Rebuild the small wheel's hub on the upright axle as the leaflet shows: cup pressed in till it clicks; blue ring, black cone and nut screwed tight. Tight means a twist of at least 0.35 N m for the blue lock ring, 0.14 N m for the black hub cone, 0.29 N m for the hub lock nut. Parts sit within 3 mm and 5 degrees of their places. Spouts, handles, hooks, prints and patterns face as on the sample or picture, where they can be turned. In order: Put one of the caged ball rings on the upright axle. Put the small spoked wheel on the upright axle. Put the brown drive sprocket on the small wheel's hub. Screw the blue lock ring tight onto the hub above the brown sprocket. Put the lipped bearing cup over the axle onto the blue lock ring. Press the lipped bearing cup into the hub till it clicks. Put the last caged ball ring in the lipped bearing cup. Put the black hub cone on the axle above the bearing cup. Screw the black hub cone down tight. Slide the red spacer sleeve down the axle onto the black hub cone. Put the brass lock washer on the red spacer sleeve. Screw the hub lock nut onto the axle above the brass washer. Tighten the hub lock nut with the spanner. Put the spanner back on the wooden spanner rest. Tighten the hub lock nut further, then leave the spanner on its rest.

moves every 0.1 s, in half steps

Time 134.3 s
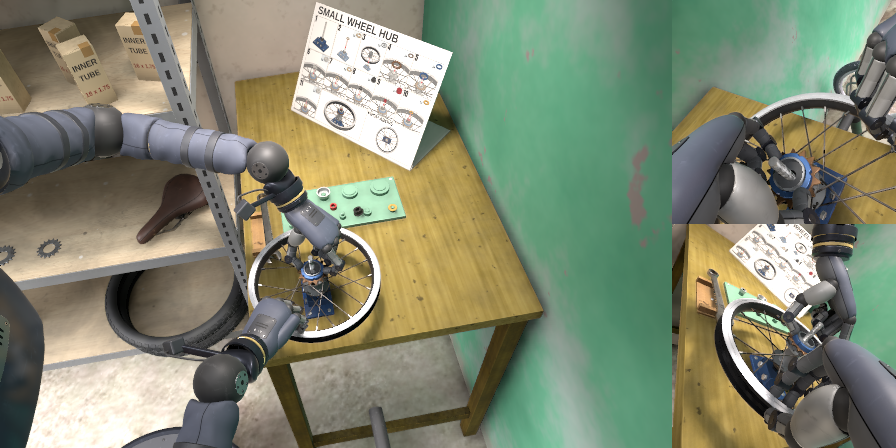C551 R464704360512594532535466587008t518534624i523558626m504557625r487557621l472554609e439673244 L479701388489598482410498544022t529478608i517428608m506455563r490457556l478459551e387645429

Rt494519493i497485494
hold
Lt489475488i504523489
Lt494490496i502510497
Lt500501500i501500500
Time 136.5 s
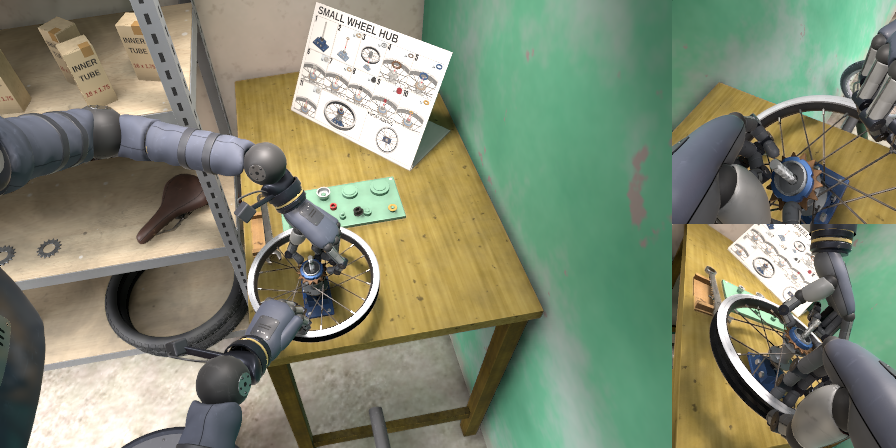C551 R465704360512594532535466587009t515534624i521557626m504558625r487558621l472554609e439673244 L479700388491598481406498534030t516485607i516422608m506456574r490459565l479461559e385647427

L491488498500420502500e450562454
L496490501500432500500
L500494502500462498500
hold
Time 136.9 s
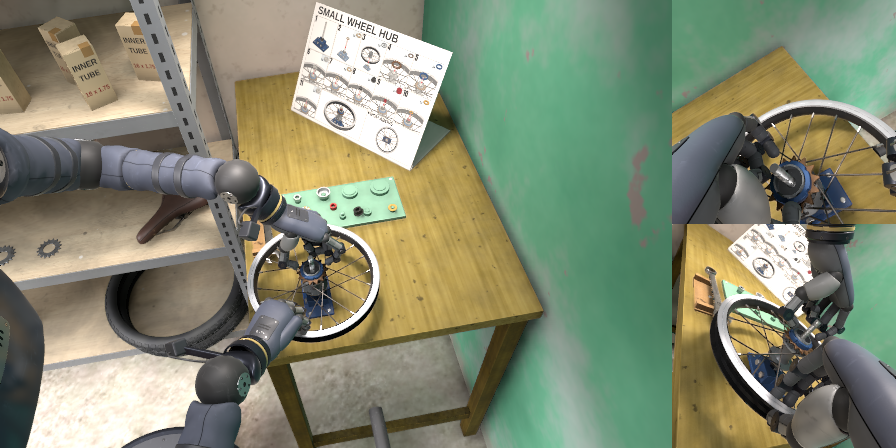C551 R465704360512594532535466587009t515534624i521557626m504558625r487558621l472554609e439673244 L478698387501598479401498487030t516485607i516422608m506456574r490459565l479461559e377657419

hold
Rt499520492i499485494r500499500
hold
hold
L498500500
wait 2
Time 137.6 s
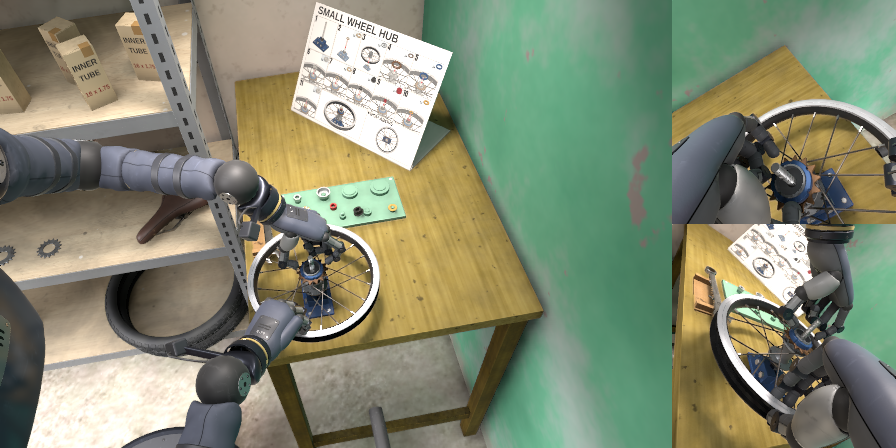C551 R465704360513594532535466587009t515534624i521557626m504558625r487558621l472554609e439673244 L478698388501598479401498487030t516485607i516422608m506456574r490459565l479461559e377657419

hold
L500498498e500518482
Le496542456
Le496554439
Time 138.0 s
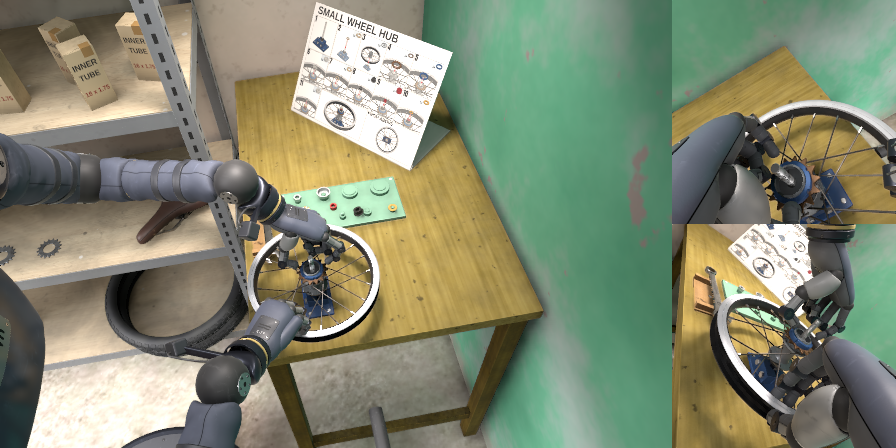C551 R465704360512594532535466587009t515534624i521557626m504558625r487558621l472554609e439673244 L478697387501598479401498487030t516485607i516422608m506456574r490459565l479461559e376661415

Le501554432
Le506550427
Le509546424
Le515542421
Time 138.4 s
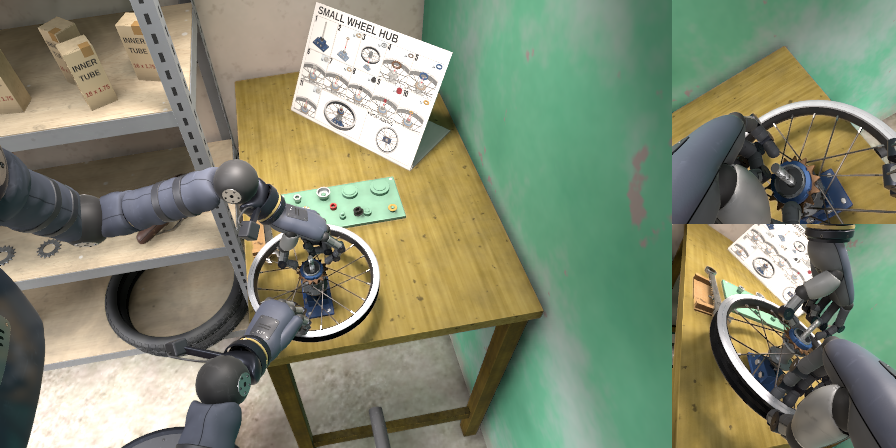C551 R465704360513594532535466587009t515534624i521557626m504558625r487558621l472554609e439673244 L478697387501598479401498487030t516485607i516422608m506456574r490459565l479461559e377673399

Le518538420
Le522532419
L500500500e526526418
Le531520419
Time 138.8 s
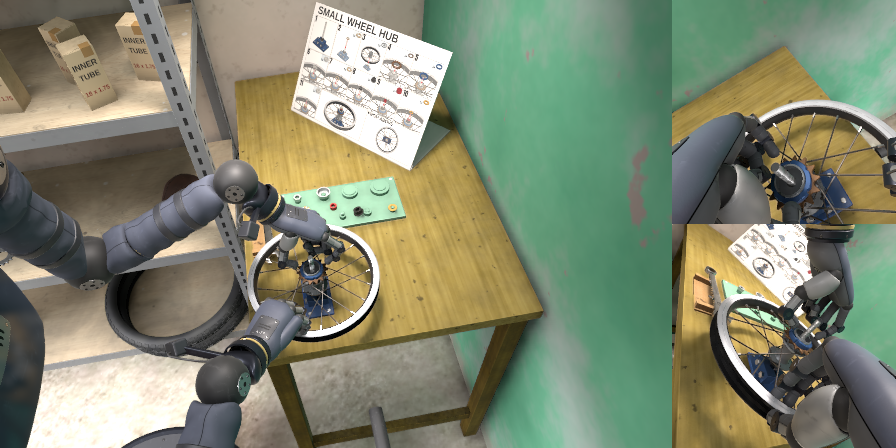C551 R465704360513594532535466587009t515534624i521557626m504558625r487558621l472554609e439673244 L478698387501598479401498487030t516485607i516422608m506456574r490459565l479461559e381680381

Le523512441
L500500500502500501500
hold
hold
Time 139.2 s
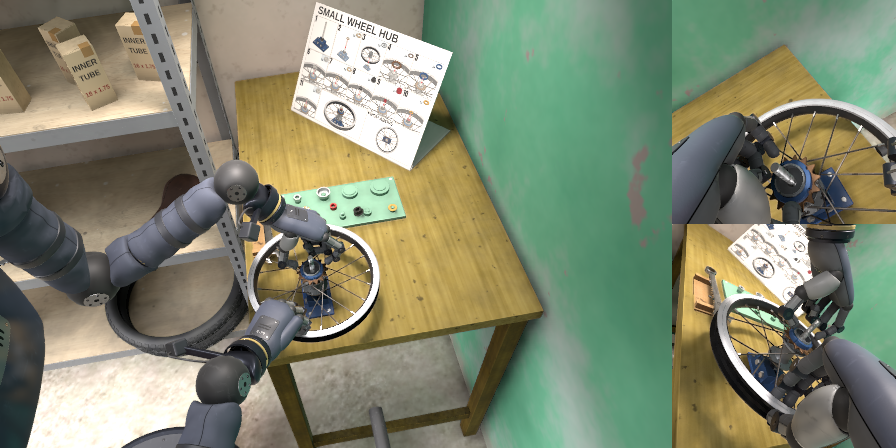C551 R465704360513594532535466587009t515534624i521557626m504558625r487558621l472554609e439673244 L478698388500598480401498487030t516485607i516422608m506456574r490459565l479461559e384681374

hold
hold
Rt499512496i500490497m500497499 L500472502t500495499i500504499e501494531
Rt500502500i500498500m500499500r500499500 L501448512500498500500e507490548
Rt500499500i500501500m500501500r500501500l500501500 L499458548500492500500t500497500i500501500
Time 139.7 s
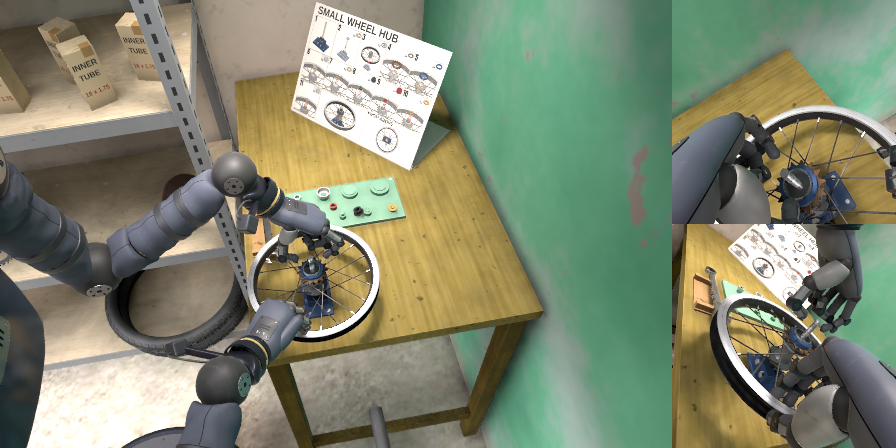C551 R465704360512594532535466587010t515533624i521558626m504558625r487558621l472554609e439673244 L478692389501598480401498487025t516481606i516425607m506456574r490459565l479461559e385680379

Rt500498500i500503500m500503500r500503500l500503500 L498484579500488500500t501495499i501506499m500500499r500500499l500500499
Rt499497499i500504499m500504499r500505500l500505500 L499508595501486498500t500499500i500501500m500500501r500500501l500500501
Rt500494500i500508499m500506500r500507500l500508500 L500524597501486498500t500496499i501505499m500500499r499500500l501500500
R500498500t500487500i500514499m500513500r500511500l500519500 L498530597502486500500t500502501i500498501m500500501r500500501l500500501
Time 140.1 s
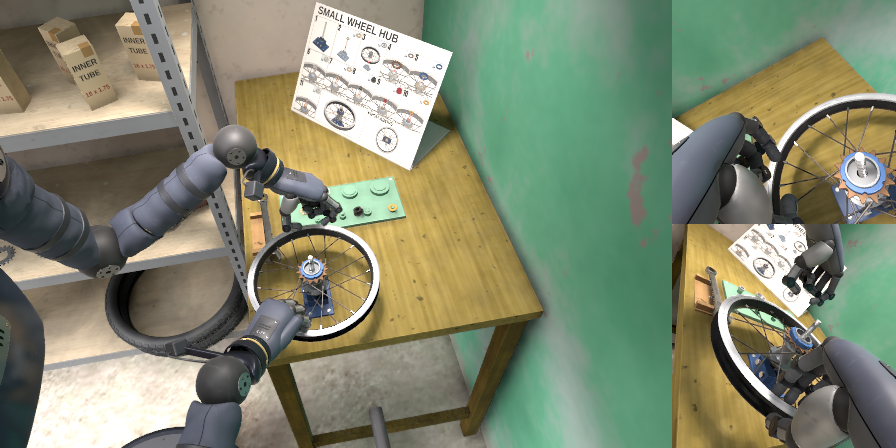C551 R465704360512594532535466587018t515529624i521563625m504562625r487563621l472559609e439673244 L478692408504598481403499477021t516478606i517428607m506456574r490459566l479461559e386678387

Rt500490501i500512500m500512501r501511500 L500530597502486500500
R500496500t500494500i500507500l500512500 L500532597504486499500t500502500
R500494500 L499532595503486497500t500501500
R500484500l501502500 L497530595503486497500
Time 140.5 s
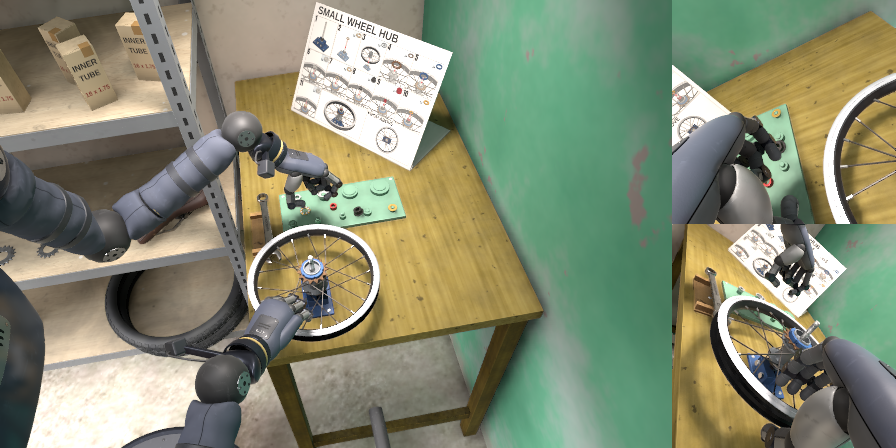C551 R465703360512594532535466587039t515520624i521575625m504574626r488574622l472576609e439673244 L478699430506598482406500467023t516479606i517426608m506456575r490459566l478461560e386675393

R500474500r500501500 L499530593504486499500e518488523
R500474500 L501532584502486500500
R500476500 L503534567502490500500
R500478500 L506532542502494500500
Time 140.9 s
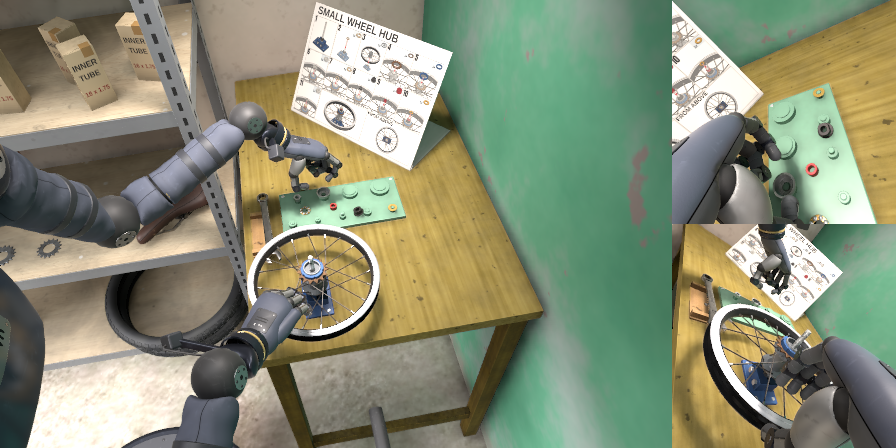C551 R465698360512594532535466587040t515520624i521575625m504574626r488575622l473577609e441672244 L478707448508598484409501458023t516480607i517426608m506456575r490459566l478461560e391672399

R500482500 L506530519
R500490500 L503518505
L500506500502500500500
L500500498
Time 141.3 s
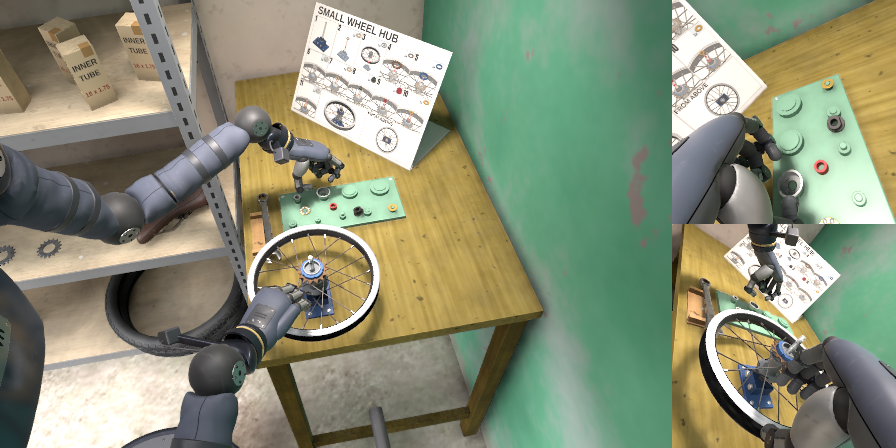C551 R465696360512594532535466587040t515520624i521575625m504574626r488575622l473577609e442672245 L479711451509598485410501457023t516480607i517426608m506456575r490459566l478461560e392672399

hold
L500502500
L504518507500496500500
L507534511500492498500
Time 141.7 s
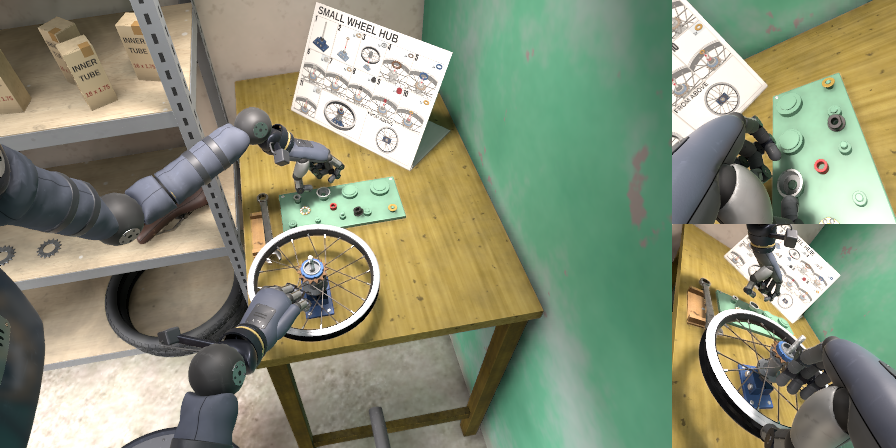C551 R465696360512594532535466587040t515520624i521575625m504574626r488575622l473577609e442672245 L480712451509598485410502456023t516480607i517426608m506456575r490459566l478461560e392672399

L504538507
L501532504502496500500
L500518502
hold
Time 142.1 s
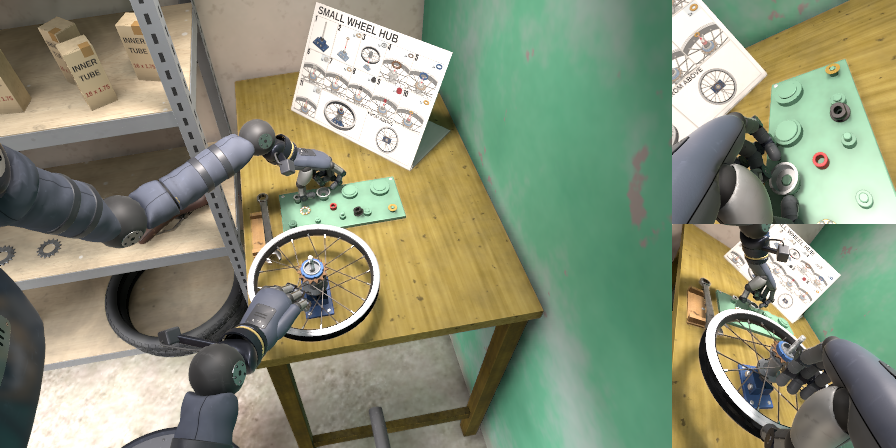C551 R465696360512594532535466587040t515520624i521575625m504574626r488575622l473577609e442672245 L480719453510598486412502453023t516480607i517426608m506456575r490459566l478461560e393672398

hold
Lt500496500i500504500
Lt501488500i501512500
Li501512500
Lt501492500i501505500
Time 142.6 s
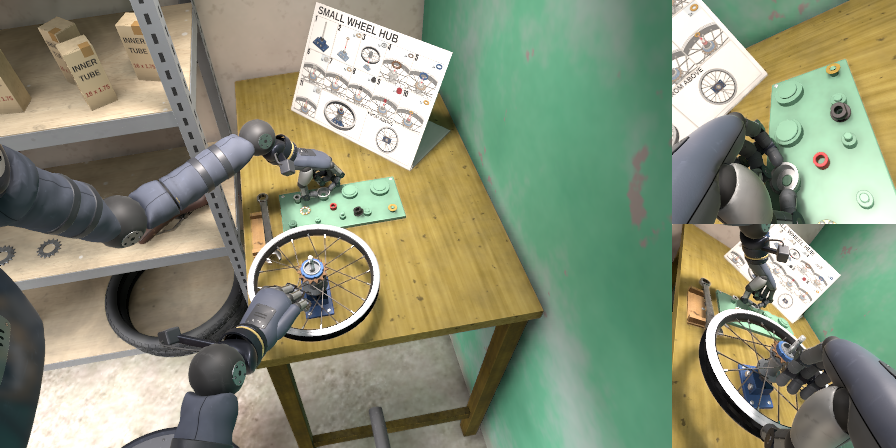C551 R465696360512594532535466587040t515520624i521575625m504574626r488575622l473577609e442672245 L480719453510599486412503453014t517474607i517433609m506456575r490459566l478461560e393672398

Lt500501498i501503497m500500499r500500499l501500499
R500500500 Li501504497m500500497r500500498l501500498
Lt500501498r500500497l500500497
Lt500497499i500504499m500500497r500500497
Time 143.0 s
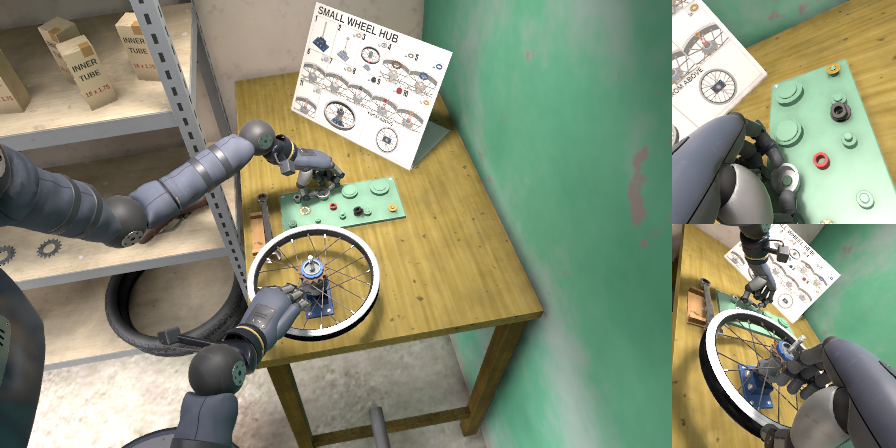C551 R465696360512594532535466587040t515520624i521575625m504574626r488575622l473577609e442672245 L480719453510599486412503453015t517475606i518435607m506456572r490459564l479460558e393672398

L500500498m500500497l500500498
Lr500499498
hold
L501496498m500500499
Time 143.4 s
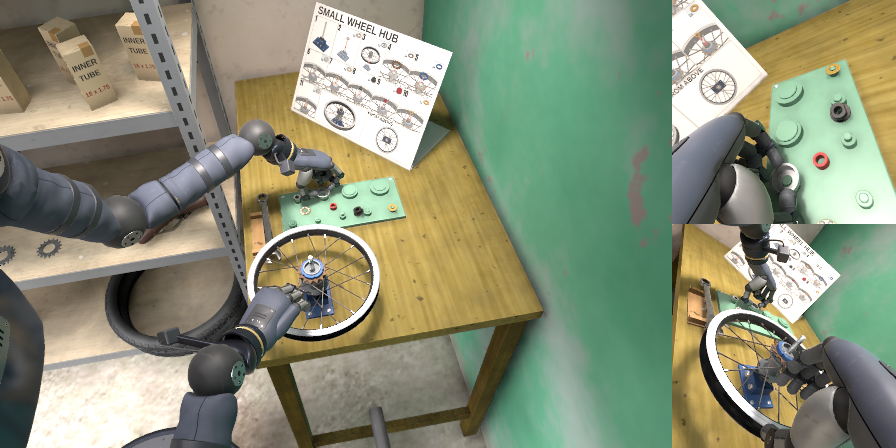C551 R465696360512594532535466587040t515520624i521575625m504574626r488575622l473577609e442672245 L480719453510599486412503453014t517474607i517434608m506456569r491459561l479460556e393672398

L500476490
L498450476500502500500
L498436449500504500500
L497436425500506500500
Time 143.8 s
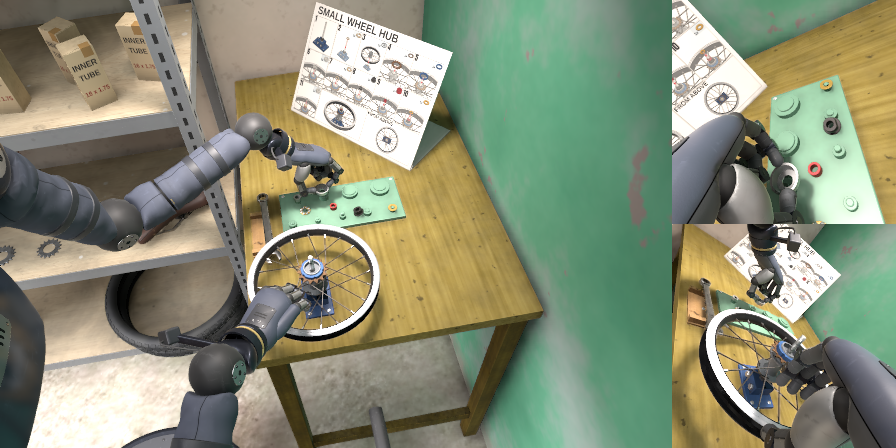C551 R465696360512594532535466587040t515520624i521575625m504574626r488575622l473577609e442672245 L480710447510598486411503454013t517473607i517434608m506456569r491459561l479460556e391674396

L497438417500506500500
L499440414500506500500e490516465
L498444412498506500500
L500448410498506500500
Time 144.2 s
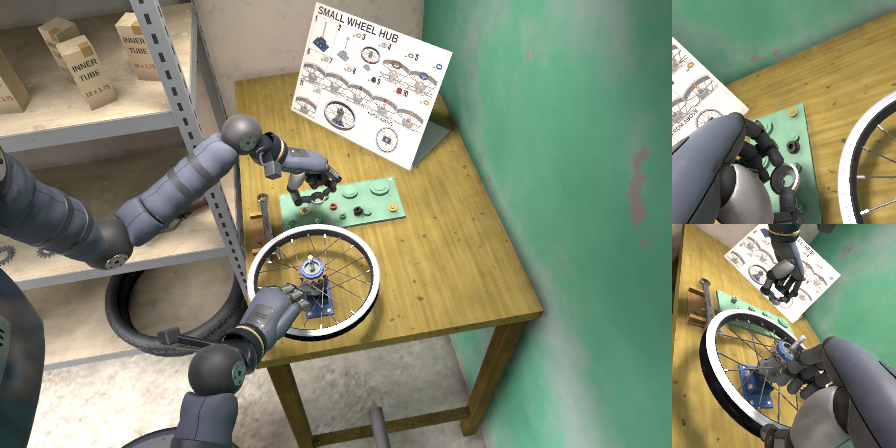C551 R465696360512594532535466587040t515520624i521575625m504574626r488575622l473577609e442672245 L479697428510599486409503458013t517473607i517434608m506456569r491459561l479460556e388677389

L499454406500506500500
L498462402500506500500
L497470400498506500500
L498476402498506500500e486504485
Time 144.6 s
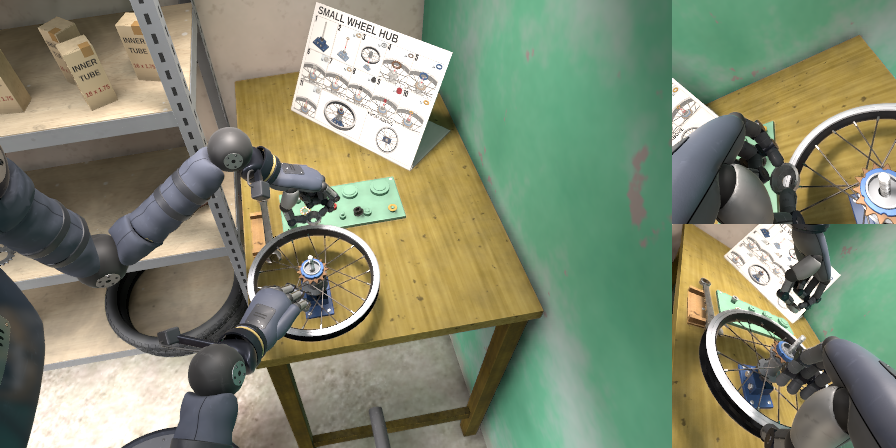C551 R465696360512594532535466587040t515520624i521575625m504574626r488575622l473577609e442672245 L479688406509599486408503462013t517473607i517434608m506456569r491459561l479460556e386680381

L497480408500506500500e486502493
L498486422500506500500e489502496
L499498443e487498507
L498508466e487498507
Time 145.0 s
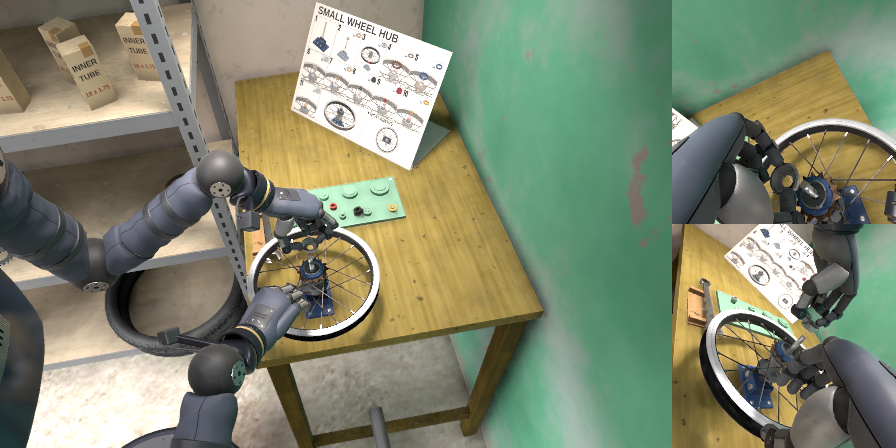C551 R465695360512594532535466587040t515520624i521575625m504574626r488575622l473577609e442671245 L478685389509599486406503465013t517473607i517434608m506456569r491459561l479460556e383680380

L498508484500502500500
hold
hold
hold
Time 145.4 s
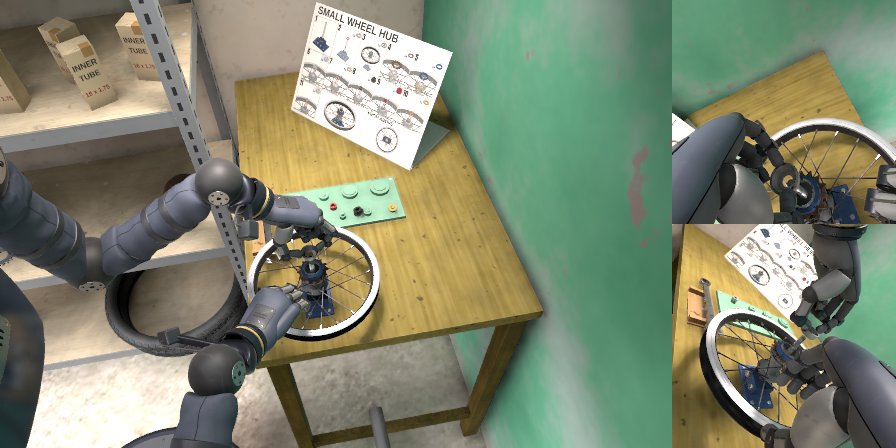C551 R465696360512594532535466587040t515520624i521575625m504574626r488575622l473577609e442672245 L478686387509599486406503466013t517473607i517434608m506456569r491459561l479460556e382680381

L500518502
L501538504
L499542502
L498536500
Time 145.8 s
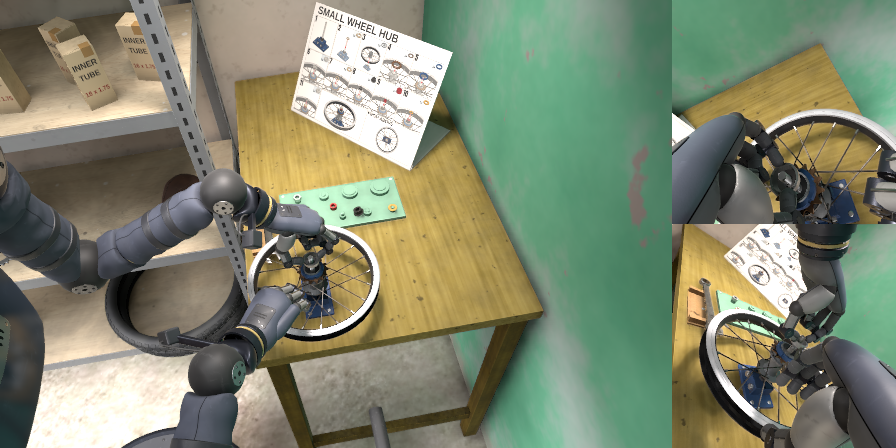C551 R465696360512594532535466587040t515520624i521575625m504574626r488575622l473577609e442672245 L478694387508599485406503466013t517473607i517434608m506456569r491459561l479460556e379680379

L500530500
L500520500
L500510500
hold
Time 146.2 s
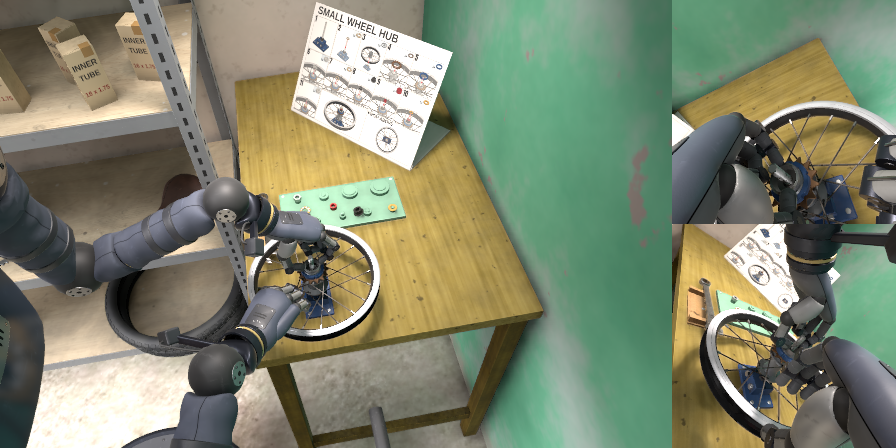C551 R465696360512594532535466587040t515520624i521575625m504574626r488575622l473577609e442672245 L478697387509599486406503466013t517473607i517434608m506456569r491459561l479460556e377680378

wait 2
L500502500
L500504500
L500504500
hold
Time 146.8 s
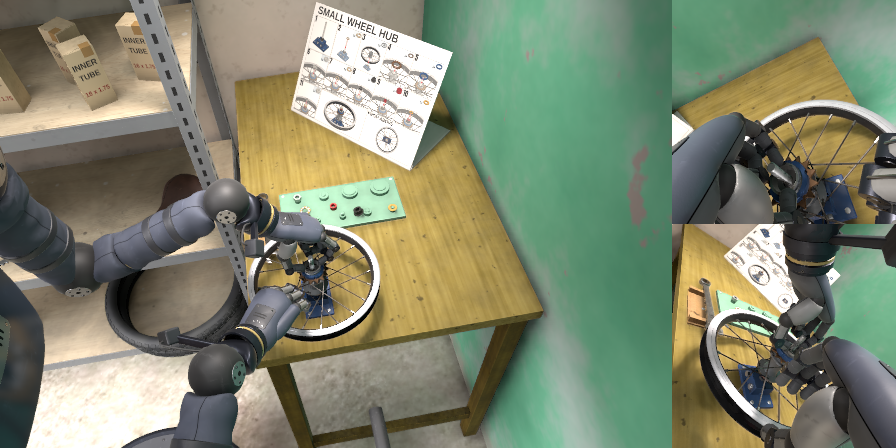C551 R465696360512594532535466587040t515520624i521575625m504574626r488575622l473577609e442672245 L478698387509599486406503466013t517474607i517434608m506456569r491459561l479460556e377680378

hold
Lt500499499i501504499
Li500501500
Lt500501500i500499500
Lt500503500i500498500
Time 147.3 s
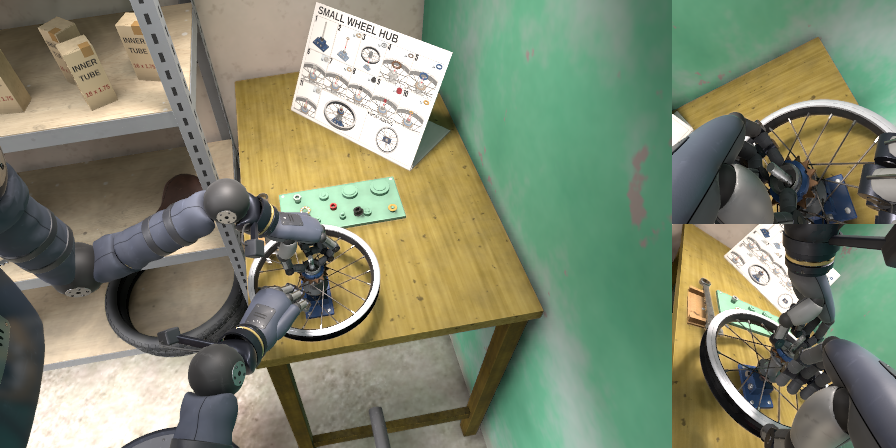C551 R465696360512594532535466587040t515520624i521575625m504574626r488575622l473577609e442672245 L478698387509599486406503466014t517474606i517434608m506456569r491459561l479460556e377680378

Lt499504501i499496500
Lt499504500i499495500
Lm500500502r500500502l500500502
Lm500500504
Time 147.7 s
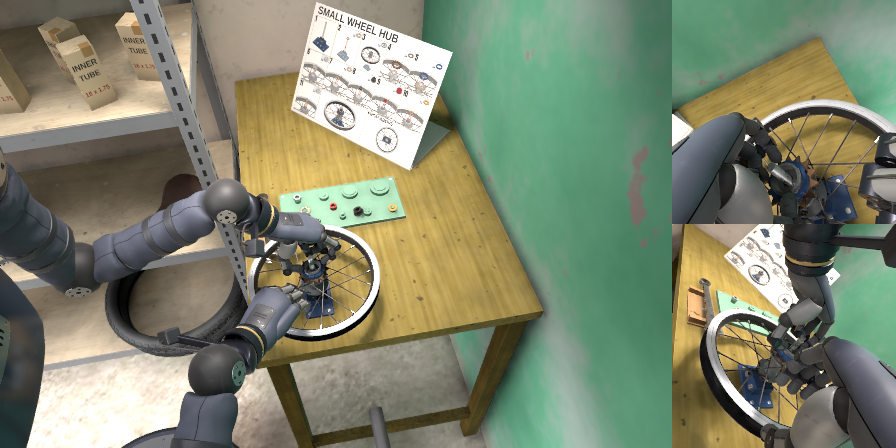C551 R465696360512594532535466587040t515520624i521575625m504574626r488575622l473577609e442672245 L478698387509599486406503466021t517478607i517429608m506456569r491459562l479461556e377680378

Lm500500504
L500496500499500502500m500500503r499500502l500500502
L500494498495500505500
L501494498495500505500i500500499m500500501
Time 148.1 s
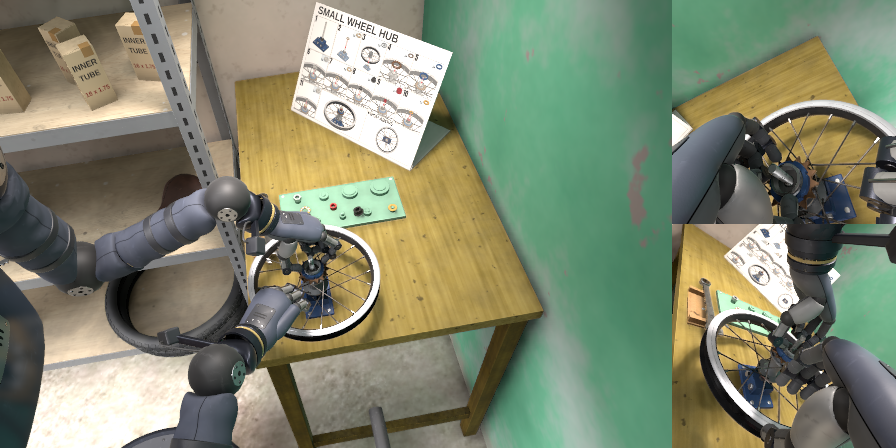C551 R465696360512594532535466587040t515520624i521575625m504574626r488575622l473577609e442672245 L478698387507598484406501466021t517479606i517428608m506456574r490459564l478461559e378680379

L501496498495500503500r500501501
hold
hold
Lt501496500i501504500r500500501
